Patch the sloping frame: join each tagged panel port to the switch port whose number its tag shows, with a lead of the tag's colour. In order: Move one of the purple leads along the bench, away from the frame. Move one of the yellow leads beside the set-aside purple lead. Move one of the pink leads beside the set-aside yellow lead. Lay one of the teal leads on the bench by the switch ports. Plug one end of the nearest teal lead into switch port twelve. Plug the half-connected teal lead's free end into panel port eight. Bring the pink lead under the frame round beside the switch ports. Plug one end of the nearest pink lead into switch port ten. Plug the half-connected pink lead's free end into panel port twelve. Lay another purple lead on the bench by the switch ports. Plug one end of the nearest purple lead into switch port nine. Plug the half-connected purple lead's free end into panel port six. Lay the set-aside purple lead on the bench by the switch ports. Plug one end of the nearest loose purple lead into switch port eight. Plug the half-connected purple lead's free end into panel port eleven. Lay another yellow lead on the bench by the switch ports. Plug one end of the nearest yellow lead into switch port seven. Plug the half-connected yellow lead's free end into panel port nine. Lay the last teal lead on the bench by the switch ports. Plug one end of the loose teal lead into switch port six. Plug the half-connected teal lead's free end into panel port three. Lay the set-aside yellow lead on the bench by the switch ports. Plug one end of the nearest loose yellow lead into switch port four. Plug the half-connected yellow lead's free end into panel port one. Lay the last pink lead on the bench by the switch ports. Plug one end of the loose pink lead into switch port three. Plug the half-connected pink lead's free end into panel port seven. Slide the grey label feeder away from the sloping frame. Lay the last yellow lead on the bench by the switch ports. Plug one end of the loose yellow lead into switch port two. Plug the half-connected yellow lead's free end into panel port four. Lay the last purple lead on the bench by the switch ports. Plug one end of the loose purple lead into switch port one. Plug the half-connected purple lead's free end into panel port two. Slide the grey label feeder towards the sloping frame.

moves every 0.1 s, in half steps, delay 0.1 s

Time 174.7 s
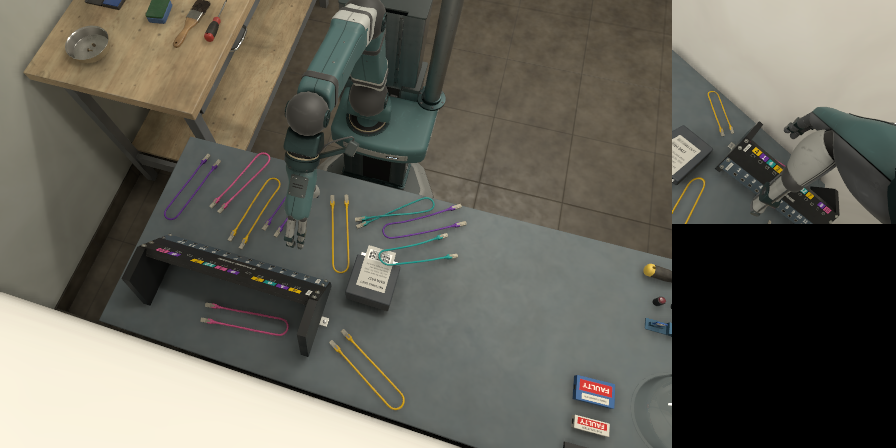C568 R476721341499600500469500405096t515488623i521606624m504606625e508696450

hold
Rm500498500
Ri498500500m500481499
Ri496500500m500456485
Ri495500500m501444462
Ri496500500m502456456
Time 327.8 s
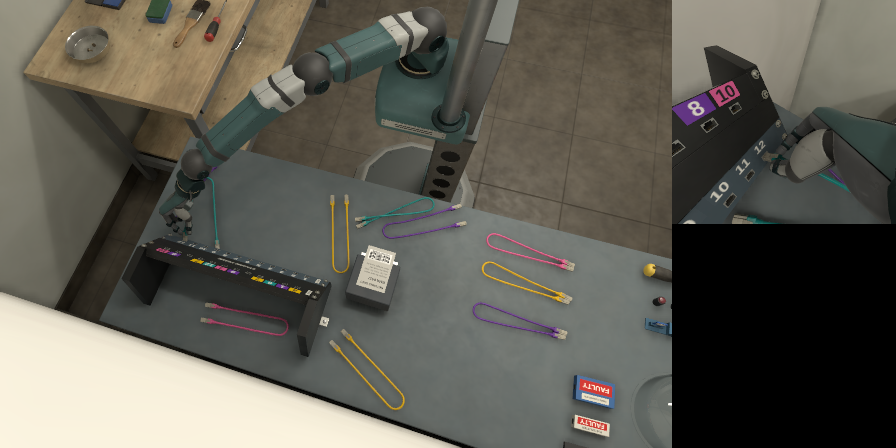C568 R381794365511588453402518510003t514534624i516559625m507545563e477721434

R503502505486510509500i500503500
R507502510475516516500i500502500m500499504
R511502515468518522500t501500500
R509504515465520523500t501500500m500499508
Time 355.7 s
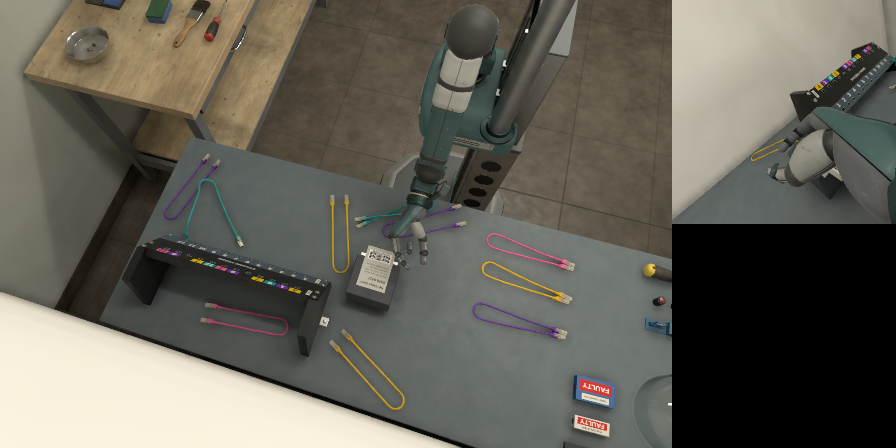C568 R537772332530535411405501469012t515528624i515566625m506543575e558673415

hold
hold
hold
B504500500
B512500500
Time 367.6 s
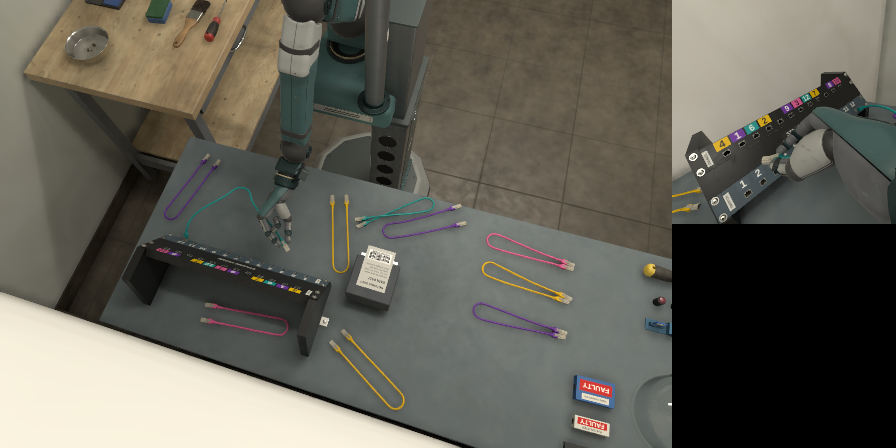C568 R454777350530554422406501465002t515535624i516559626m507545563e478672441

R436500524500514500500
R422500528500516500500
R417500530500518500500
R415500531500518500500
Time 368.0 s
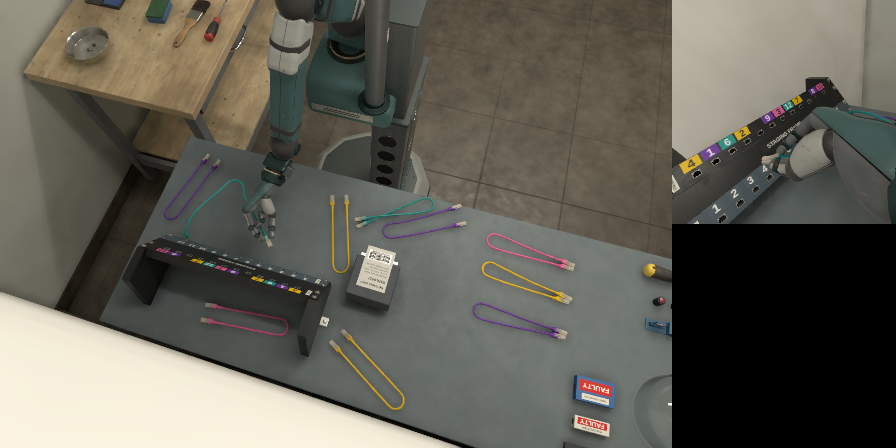C568 R443777353524554420404501472002t515535624i516559626m507545563e474673442

R414500529500518500500
R419500529500516500500
R427500528500514500500
R444500522500510500500
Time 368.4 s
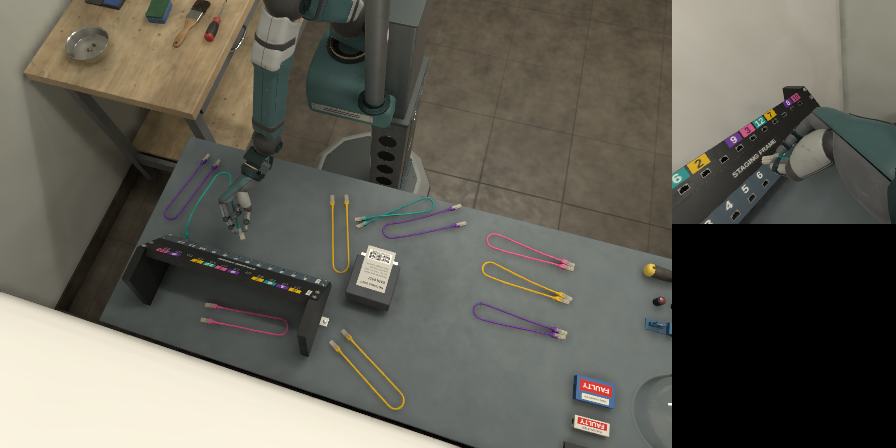C568 R423777360513554417401502485002t515535624i516559626m507545563e468674445

R458498515500508500500
R477500508
R491500504
hold
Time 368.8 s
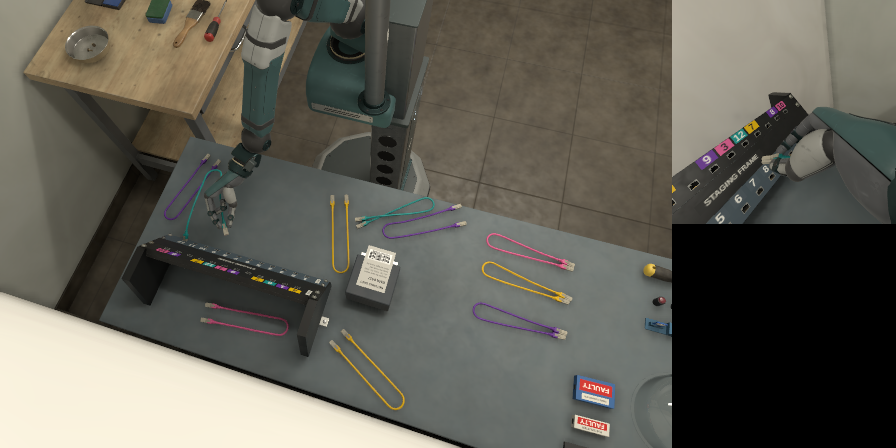C568 R414777363508554416400502491002t515535624i516559626m507545563e464674446

hold
B499500500
B492500500
B478500500
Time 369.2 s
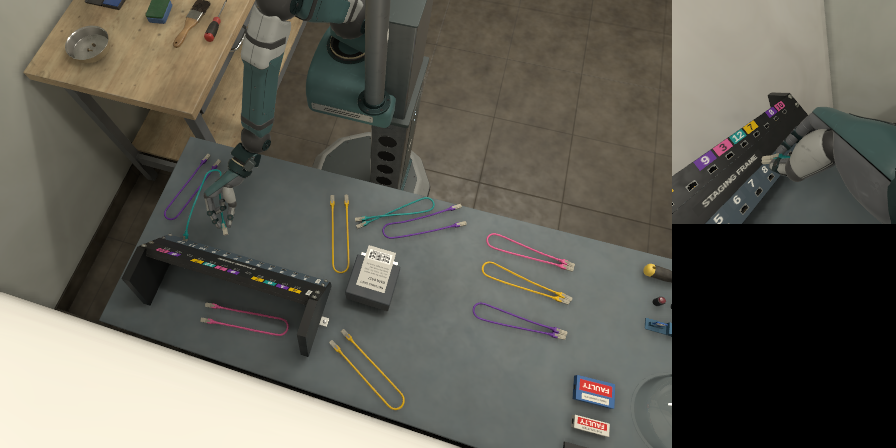C568 R414777363508554416400502491002t515535624i516559626m507545563e464674446

B462500500
B450500500
B443500500
B440500500
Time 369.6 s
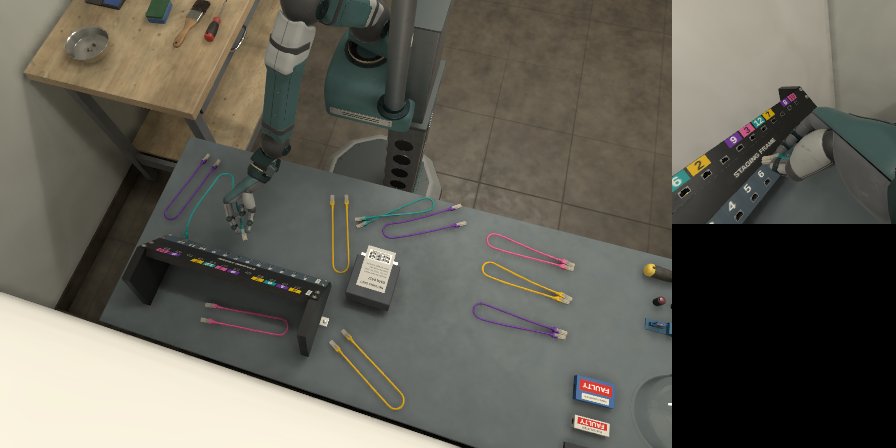C568 R430777358508554416400502491002t515535624i516559626m507545563e477674442

B444500500
B452500500
B465500500
R496500502 B480500500
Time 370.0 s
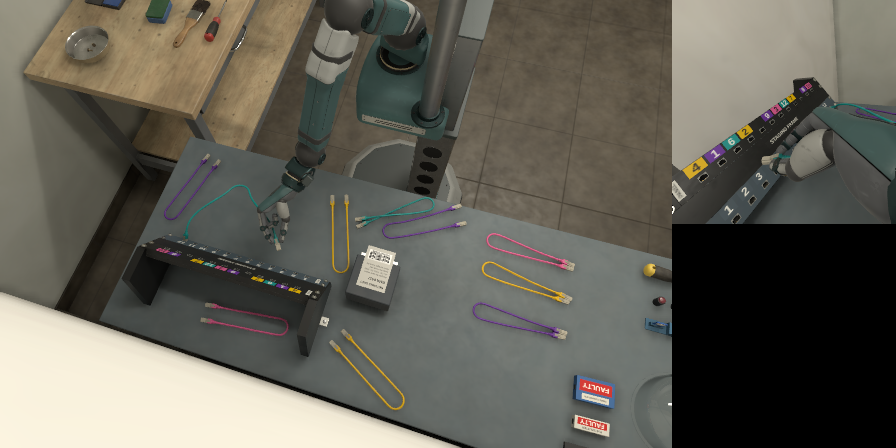C568 R451777351508554416400501491002t515535624i516559626m507545563e499674435

hold
hold
hold
hold
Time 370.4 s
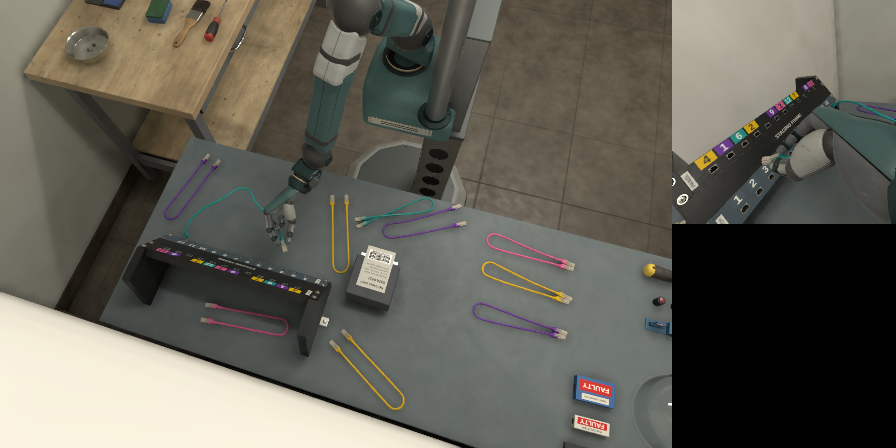C568 R453777350508554416400502491002t515536624i516559626m507545563e504674433

hold
hold
hold
R486500504500502500500
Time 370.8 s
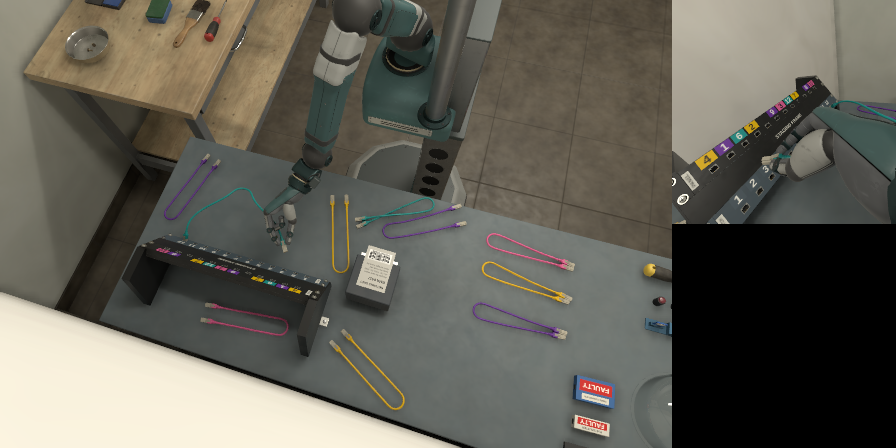C568 R454777350508554416400502491002t515536624i516559626m507545563e504674433

R470500512500506500500
R449500519500510500500
R436500524500512500500
R424500527500514500500
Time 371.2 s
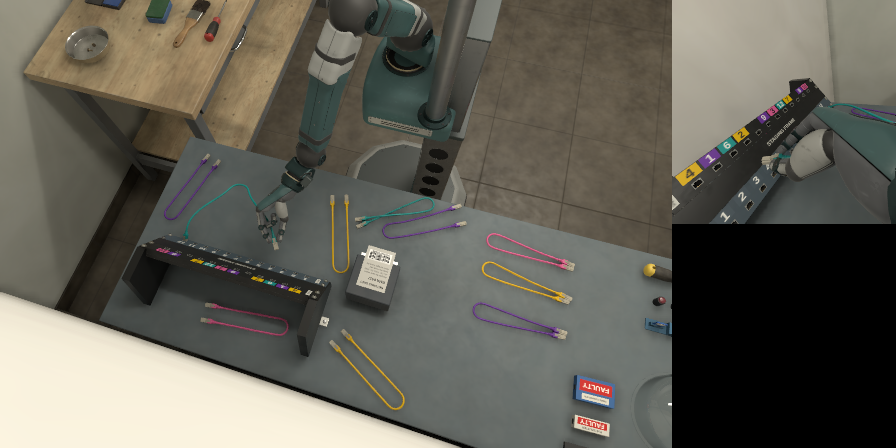C568 R448777352505554416400502495002t515536624i516559626m507545563e502675434

R419500529500514500500
R415500531500514500500
R415498531500514500500
R419500529500514500500
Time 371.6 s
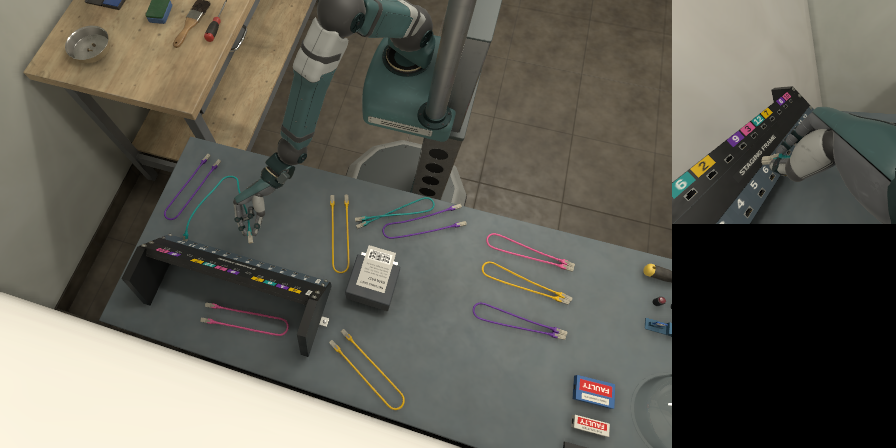C568 R432777357497554416400502505002t515536624i516559626m507545563e496677436

R429498527501512502500
R444500522501508502500
R459498517500506500500
R478500510500504500500
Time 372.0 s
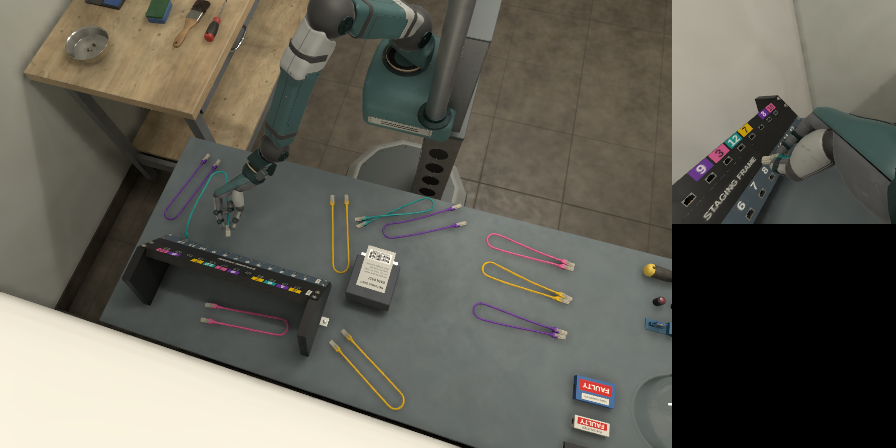C568 R416777362490554417401501513002t515536624i516559626m507545563e491680438

hold
hold
hold
B499500500
B492500500
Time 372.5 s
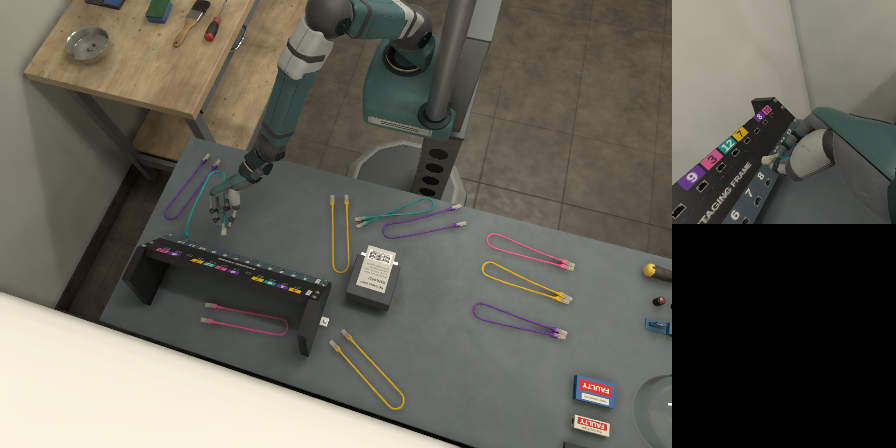C568 R414777363489554417401502514002t515535624i516559626m507545563e489681439

B478500501
B462500501
B450500502
B443500502
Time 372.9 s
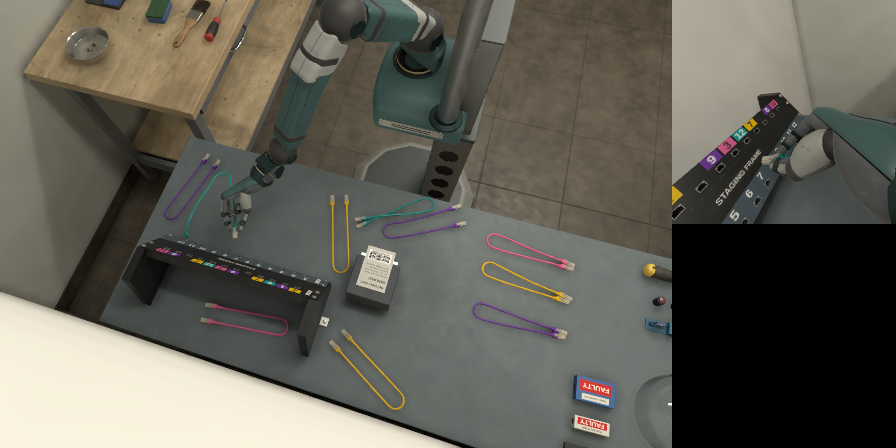C568 R422777360489554417401502514002t515536624i516559626m507545563e497681436

B441500502
B445500502
B454500502
B468500501
